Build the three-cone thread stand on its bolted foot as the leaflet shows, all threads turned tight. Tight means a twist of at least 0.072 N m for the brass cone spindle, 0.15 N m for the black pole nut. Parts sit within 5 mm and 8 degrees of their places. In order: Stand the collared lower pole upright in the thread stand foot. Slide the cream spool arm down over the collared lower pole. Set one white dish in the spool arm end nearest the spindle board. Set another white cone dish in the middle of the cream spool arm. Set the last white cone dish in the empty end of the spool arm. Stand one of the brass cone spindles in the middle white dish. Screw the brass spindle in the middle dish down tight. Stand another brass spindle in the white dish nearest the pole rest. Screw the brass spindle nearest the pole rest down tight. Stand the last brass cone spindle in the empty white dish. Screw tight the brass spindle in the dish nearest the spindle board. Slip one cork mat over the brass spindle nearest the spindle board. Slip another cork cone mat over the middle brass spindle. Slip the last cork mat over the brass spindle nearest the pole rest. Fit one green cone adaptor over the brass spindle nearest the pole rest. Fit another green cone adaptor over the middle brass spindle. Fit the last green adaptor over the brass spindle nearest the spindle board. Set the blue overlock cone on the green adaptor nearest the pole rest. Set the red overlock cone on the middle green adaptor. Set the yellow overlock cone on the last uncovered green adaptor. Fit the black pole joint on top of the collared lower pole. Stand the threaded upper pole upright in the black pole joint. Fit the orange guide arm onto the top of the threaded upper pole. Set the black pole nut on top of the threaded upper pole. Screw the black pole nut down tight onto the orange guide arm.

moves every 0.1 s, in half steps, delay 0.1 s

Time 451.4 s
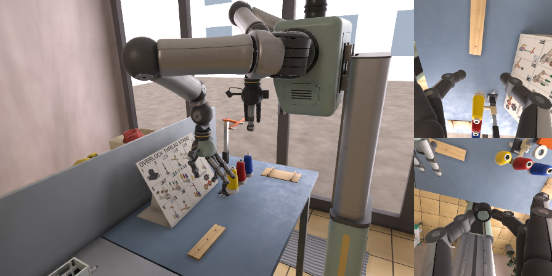C519 R536571489499600502518498598021t500480644i523584643m500519646r477578645e537469555 L493614470501600499415501552054t500537645i523398629m500465647r477397629e462506415

R468462585500466500500
R470486596502464499500
R470502600503464501500
R469508599501466502500
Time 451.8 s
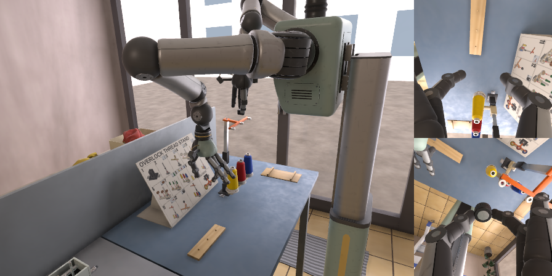C519 R529561507499600502493498600021t500480644i523584643m500519646r477578645e550462571 L493614470501600499415501552054t500537645i523398629m500465647r477397629e462506415

R470510600501466502500
R473510601503466501500
R474510598504466502500
R477514585501470502500
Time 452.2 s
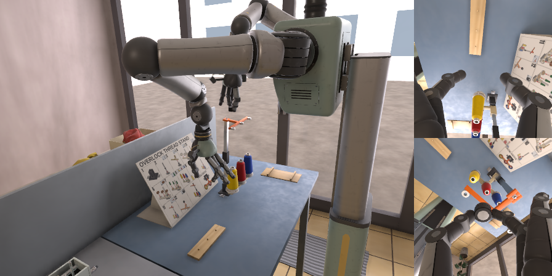C519 R521564528498600502468497595021t500480644i523584643m500519646r477578645e561465585 L493614470501600499415501552054t500537645i523398629m500465647r477397629e462506414

R483526560501478502500
R492528533503488501500e504512510
R498514513
hold
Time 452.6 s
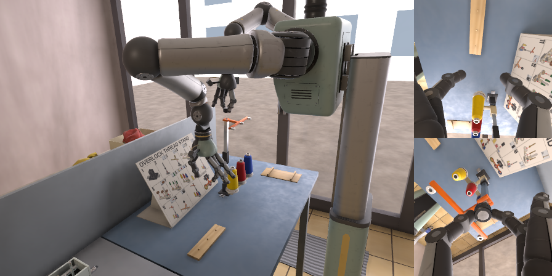C519 R517569543497600502453497588021t500480644i523584643m500519646r477578645e566469591 L493614471501600499415501552054t500537645i523398629m500465647r477397629e462506414

hold
hold
hold
R504512502499500503500
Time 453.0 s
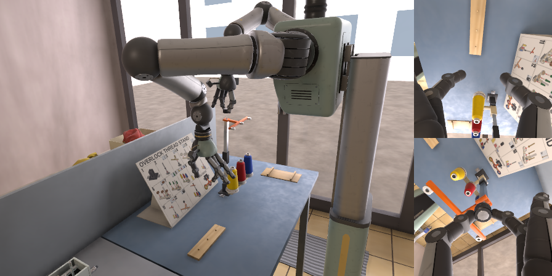C519 R517569543497600503452496588021t500480644i523584643m500519646r477578645e566469591 L493614470501600499415501552054t500537645i523398629m500465647r477397629e462506414

R508524505500500504500
R508524505500500504500
R506516501
R504508500501500502500
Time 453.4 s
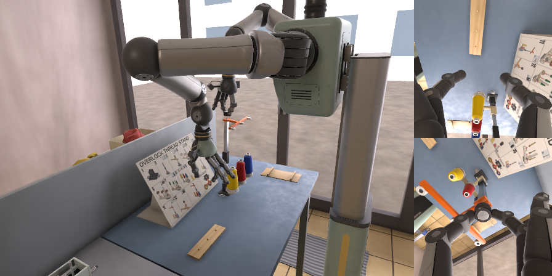C519 R518573543495600503452495588021t500480644i523584643m500519646r477578645e566471592 L493614471501600499415501552054t500537645i523398629m500465647r477397629e462506414

R502500499
hold
hold
hold
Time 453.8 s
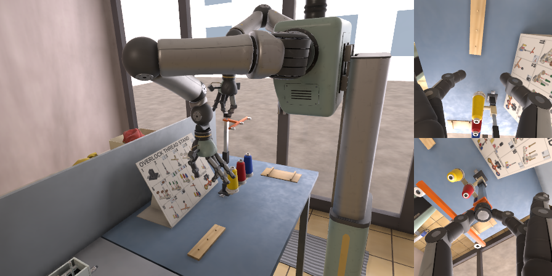C519 R518574543494600503452494588021t500480644i523584643m500519646r477578645e566472592 L493614470501600499415501552054t500537645i523398629m500465647r477397629e462506414

R503502501
R503506501
R502510499499500498500
R502508499
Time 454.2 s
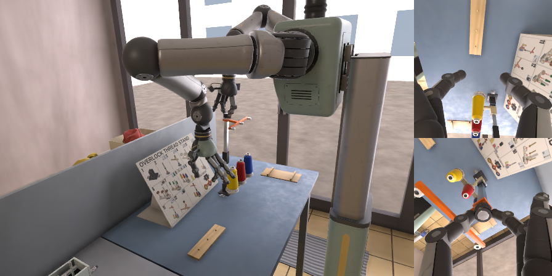C519 R518575544494600503453494588021t500480644i523584643m500519646r477578645e565472593 L493614471501600499415501552054t500537645i523398629m500465647r477397629e462506414

hold
hold
R504500500
hold
Rt500522490i500505497m500467483r500499500
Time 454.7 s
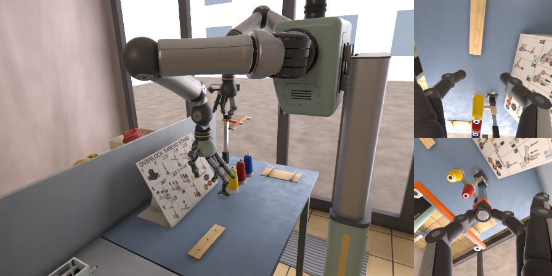C519 R517576543495600503452495588021t500480644i523584643m500519646r477578645e565473593 L493614471501600499415501552054t500537645i523398629m500465647r477397629e462506415

R502500499501500497500t500519492m500471486
R502502499500508496500t500517493m500474488
R502502499497544499500t500516494m500476490
R503502498497586502500t500515495m500477491
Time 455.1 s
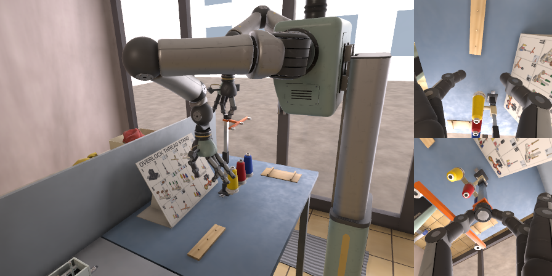C519 R518576543496600503454496589021t500480644i523587641m500519646r477577645e564473592 L493614471501600499415501552054t500537645i523398629m500465647r477397629e462506415

R503502498495606503500t500514495m500478491e496512505
R503502498496610505500t500513495m500479492
R503502498496610505500m500480492
R503502498495610503500e497502499
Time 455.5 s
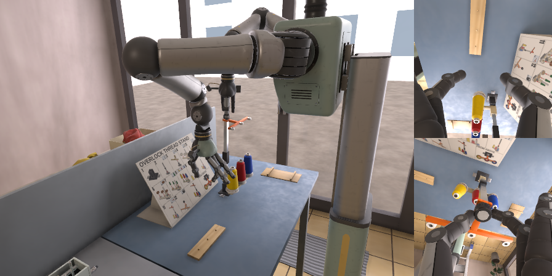C519 R517576543497600503524498597021t500480644i523588641m500519646r477577645e563475593 L493614471501600499415501552054t500537645i523398629m500465647r477397629e462506415

R502502499495610503500t500513496m500481493e498488492
R501502497496608505500
R501502497496610505500
R502502499495612503500e496516505
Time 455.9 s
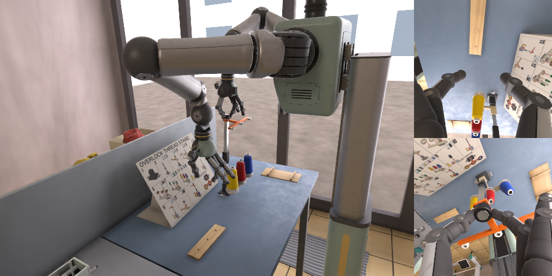C519 R517576543496600503587502550022t500480644i523588641m500519646r477577645e563475593 L493614470501600499415501552054t500537645i523398629m500465647r477397629e462506415

R500502500495612503500e498496497
R501502502495610503500e499486491
R500502500496608505500
R501502502496610505500
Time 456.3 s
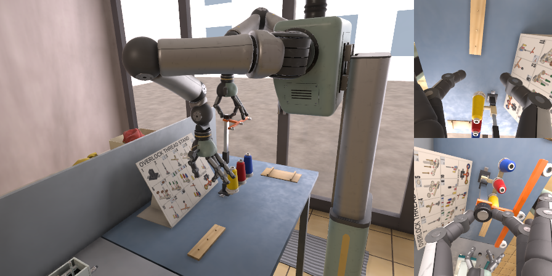C519 R517576543497600503595504470022t500479645i523588641m500519646r477577645e563474592 L493614471501600499415501552054t500537645i523398629m500465647r477397629e462506415

R501502502495610503500e497516507
R501502502495610503500e499492494
R501502502495612503500e499490494
R503502501495612503500
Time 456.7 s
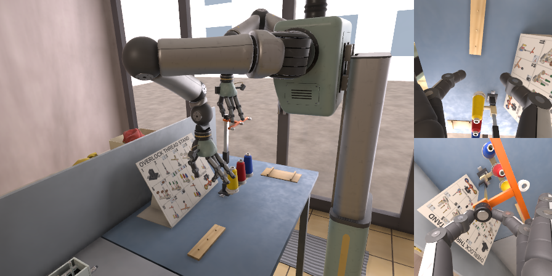C519 R516576543497600503544504410022t500479645i523588641m500519646r477577645e563475592 L493614471501600499415501552054t500537645i523398629m500465647r477397629e462506415

R504502502496612505500
R505502504496610505500e500512504
R504502502495610503500e501488494
R504502502495610503500
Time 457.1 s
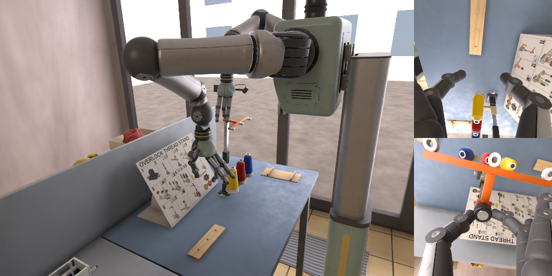C519 R516576543496600503464501407022t500479645i523588641m500519646r477577645e563477593 L493614470501600499415501552054t500537645i523398629m500465647r477397629e462506415

R503502501495610503500e498504501
R506502501495610503500
R506502501498610504500
R506502501498604504500e496516505
